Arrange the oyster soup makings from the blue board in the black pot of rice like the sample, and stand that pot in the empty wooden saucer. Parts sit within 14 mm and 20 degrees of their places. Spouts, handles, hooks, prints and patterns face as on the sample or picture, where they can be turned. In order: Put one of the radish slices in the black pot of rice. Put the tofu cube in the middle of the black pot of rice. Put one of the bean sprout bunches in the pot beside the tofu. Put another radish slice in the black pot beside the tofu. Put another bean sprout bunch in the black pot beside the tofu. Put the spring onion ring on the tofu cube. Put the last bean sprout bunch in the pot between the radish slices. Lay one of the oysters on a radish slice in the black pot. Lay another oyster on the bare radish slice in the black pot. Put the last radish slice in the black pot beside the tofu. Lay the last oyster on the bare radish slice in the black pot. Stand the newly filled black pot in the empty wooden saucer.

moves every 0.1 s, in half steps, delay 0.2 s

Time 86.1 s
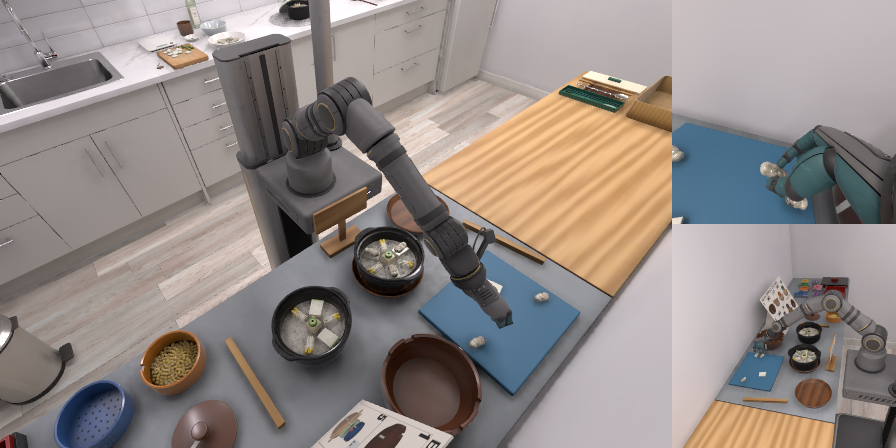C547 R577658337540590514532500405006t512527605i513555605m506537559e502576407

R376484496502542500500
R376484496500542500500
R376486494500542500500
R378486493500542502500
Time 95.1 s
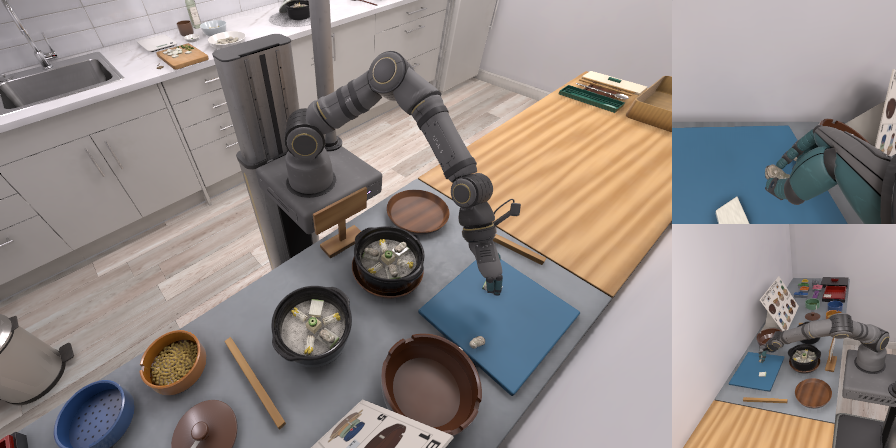C547 R579657354534594494480500402007t512525604i513554605m506537559e531581444

R405486496500544502500
R405486496500546502500
R405486496500546500500
R407486496500546500500
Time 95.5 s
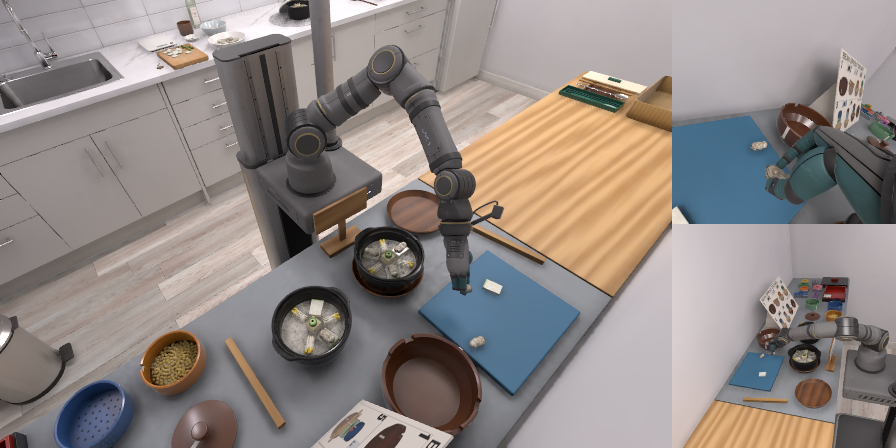C547 R564655353532594486458500409007t512525604i513554605m506537559e531581451

R407486496500544500500
R404486494500544502500
R406486494500544502500
R406486494500544502500
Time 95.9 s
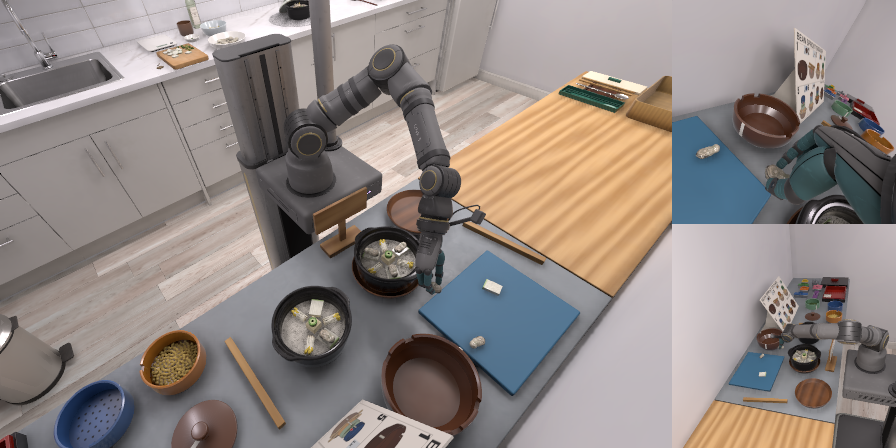C547 R546652352526594477433501426007t512525604i513554605m506537559e532582455

R407488496500544502500e514520498
R405486496500544500500
R407486496500544500500
R406486494500544500500
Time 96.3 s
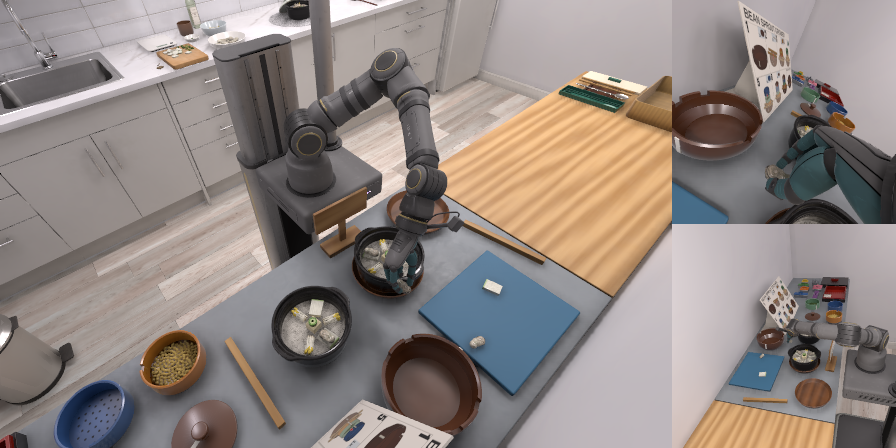C547 R529650351519594471416500446007t512525604i513554605m506537559e533584456

R406488494500546502500
R404488494500546502500
R406488494500544500500
R406488494500544500500
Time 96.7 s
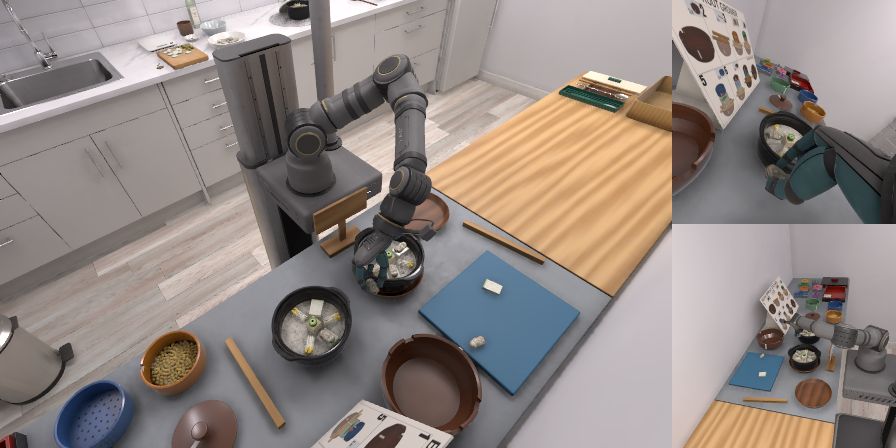C547 R512647350510594467404500471007t512525604i513554605m506537559e535586453

R406492494500544500500
R408502494500544502500
R415530495500540502500
R427558495500536500500
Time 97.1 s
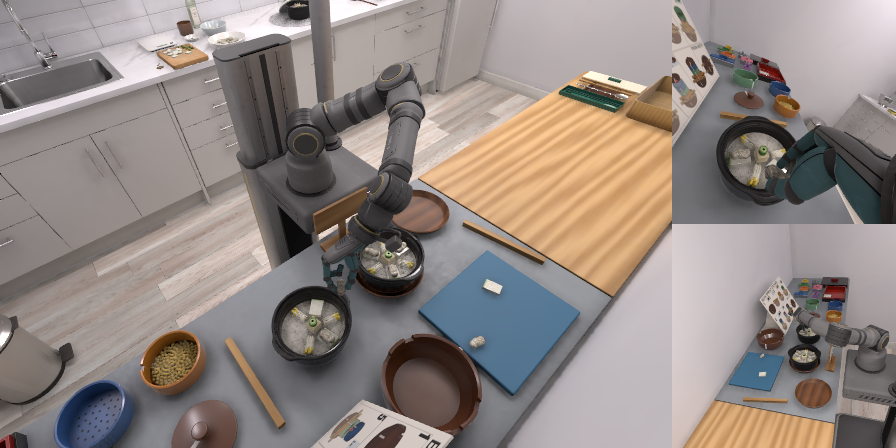C547 R496646350501594466400500497007t512525604i513554605m506537559e536588446

R451574496500526500500
R473572497
R492558499
R498542500
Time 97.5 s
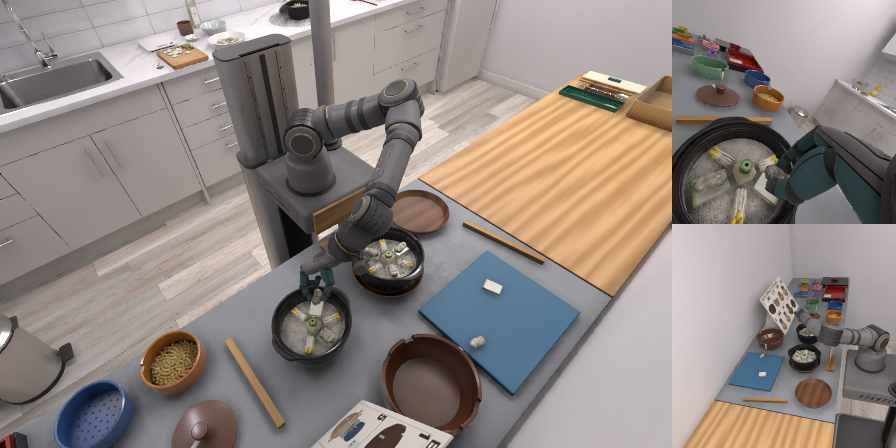C547 R484655349494594466401500517007t512525604i513554605m506537559e537593436

R500524500
hold
hold
hold
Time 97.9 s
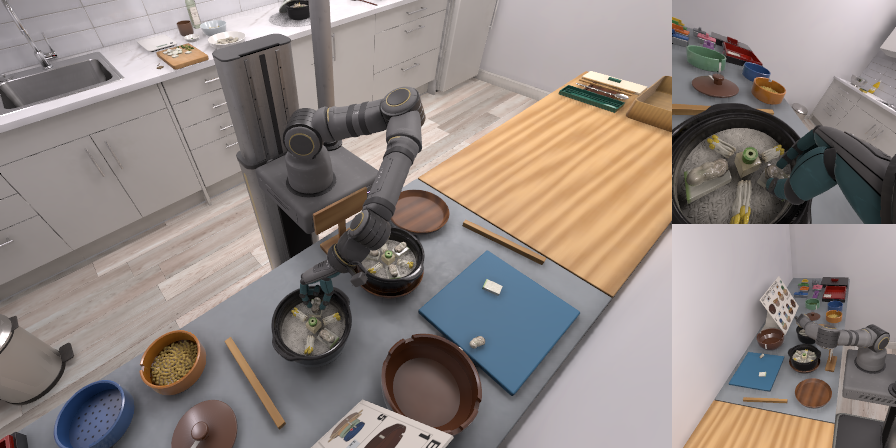C547 R484662349494594466402500518007t512525604i513554605m506537559e537597434

Rt500503499
Rt500501500i500499500
Rt500499500i500501500
R500492500t500499500i500502500
R500474500t500498500i500502500
R504454499t500497500i500503500
R525434503502494500500t500495500i500505500m500500502
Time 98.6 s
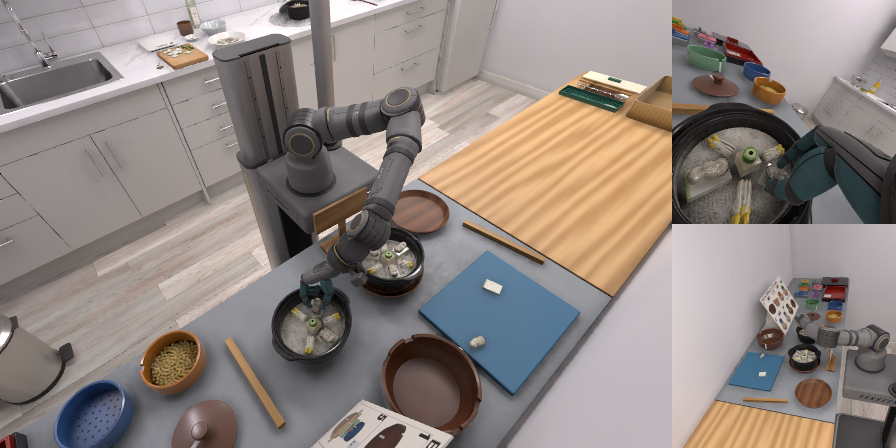C547 R484662349494594466402500518009t512524604i513555605m506537559e537597434

R551428508504486499500
R582446512504474499500m500499503
R601472515506468499500m500500502
R613494516506464499500
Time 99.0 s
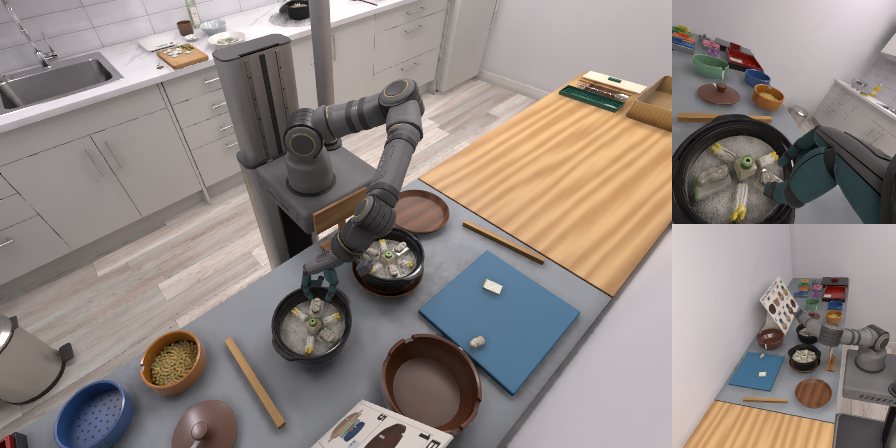C547 R486654349495594466401500516014t512521604i513558605m506537559e537593438

R615504516506462499500e505504552
R615508518506462501500e502502548
R615510518506462501500e501504542
R615510518506462501500e500502532
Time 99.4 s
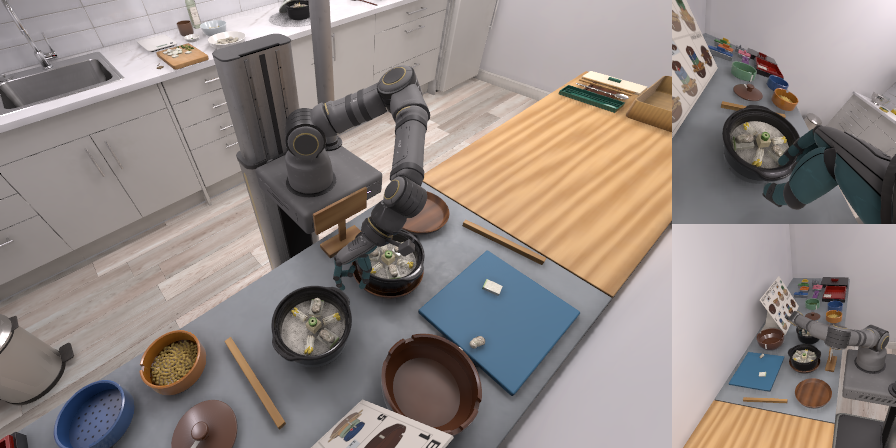C547 R506649352502595469400500494017t512519604i513560605m506537562e537590448

R615510518506460501500
R615510518506460501500
R615510518506462501500
R617510517506462501500
